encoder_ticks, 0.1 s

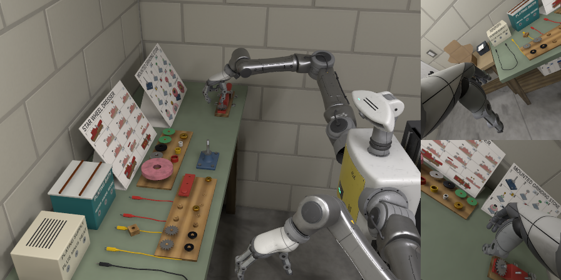R joints 62 110 -61 100 95 -52 23, 559 -654 143, 2 0 -100, 98 -18 2, 38, tips 14 24 134, 25 78 135, 7 78 135, -11 43 71. L joints 19 90 21 137 90 -93 52, 461 401 202, 0 0 -100, -100 0 0, 104, tips 9 10 133, 25 -112 135, 7 -113 135, -11 -113 131. Torso joints 610. Base. Camera 610 1180 1083, -1 -85 -53, -100 2 0
2753,3302,1350,3189,3124,1454,2311,38,14,24,134,25,78,135,7,78,135,-11,43,71,2264,3071,2283,3608,3067,987,2639,104,9,10,133,25,-112,135,7,-113,135,-11,-113,131,610,0,0,2048

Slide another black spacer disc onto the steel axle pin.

2762,3266,1374,3252,3049,1414,2425,39,14,23,134,25,78,135,7,78,134,-11,43,71,2263,3070,2284,3607,3066,987,2638,104,9,10,133,25,-112,135,7,-113,135,-11,-113,131,610,0,0,2048
